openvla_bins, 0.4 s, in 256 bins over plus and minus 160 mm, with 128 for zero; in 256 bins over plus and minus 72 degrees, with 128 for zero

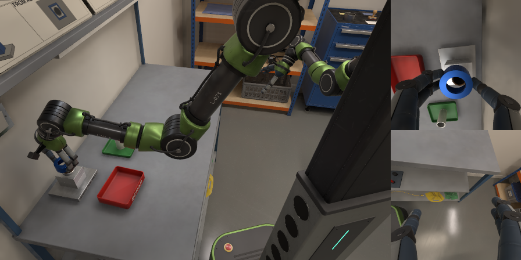R 362 -261 1324, -54 39 74, 16 -82 55, 126, tips 0 -75 146, 12 74 147, -12 74 147. L -451 115 857, -2 75 66, -92 -26 28, 47, tips 0 34 145, 12 -30 146, -12 -30 147. Base. Camera 796, 2 -75 -66

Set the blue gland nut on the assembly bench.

128 128 128 128 128 128 255 128 128 128 128 128 128 128 128 128 148 178 81 127 142 141 65 128 128 128 128 128 128 128 128 128 128 128 128
